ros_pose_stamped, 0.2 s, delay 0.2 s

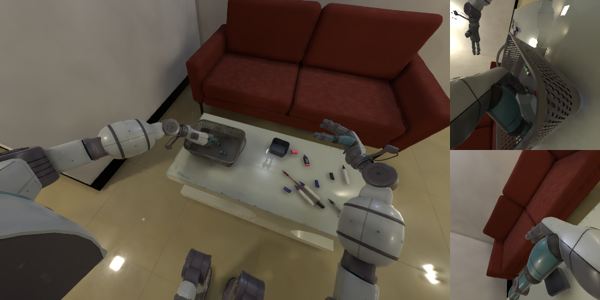R 782 -219 278, 35 93 -9, 89 -36 -27, 119, tips 21 -14 152, 30 130 154, 6 130 155. L 713 316 48, 63 -1 -78, 0 100 -1, 74, tips 22 -11 153, 29 -105 155, 6 -105 155. Camera 243 24 767, 51 19 -84, 35 -94 0
right_pose: {position: {x: 0.7822, y: -0.2189, z: 0.2778}, orientation: {x: -0.659, y: -0.332, z: -0.498, w: 0.456}}
right_gripper: {position: 0.1190}
right_thumb: {thumb_x: 0.0213, thumb_y: -0.0135, thumb_z: 0.1519}
right_index: {index_x: 0.0300, index_y: 0.1296, index_z: 0.1536}
right_middle: {middle_x: 0.0057, middle_y: 0.1302, middle_z: 0.1545}
left_pose: {position: {x: 0.7135, y: 0.3164, z: 0.0480}, orientation: {x: 0.001, y: 0.943, z: -0.003, w: 0.332}}
left_gripper: {position: 0.0741}
left_thumb: {thumb_x: 0.0218, thumb_y: -0.0106, thumb_z: 0.1534}
left_index: {index_x: 0.0294, index_y: -0.1051, index_z: 0.1547}
left_middle: {middle_x: 0.0055, middle_y: -0.1050, middle_z: 0.1545}

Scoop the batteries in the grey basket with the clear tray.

right_pose: {position: {x: 0.7824, y: -0.2185, z: 0.2777}, orientation: {x: -0.659, y: -0.332, z: -0.498, w: 0.456}}
left_pose: {position: {x: 0.7172, y: 0.3175, z: 0.0503}, orientation: {x: 0.003, y: 0.978, z: -0.002, w: 0.208}}
left_gripper: {position: 0.0737}
left_thumb: {thumb_x: 0.0216, thumb_y: -0.0108, thumb_z: 0.1534}
left_index: {index_x: 0.0294, index_y: -0.1049, index_z: 0.1547}
left_middle: {middle_x: 0.0055, middle_y: -0.1048, middle_z: 0.1545}
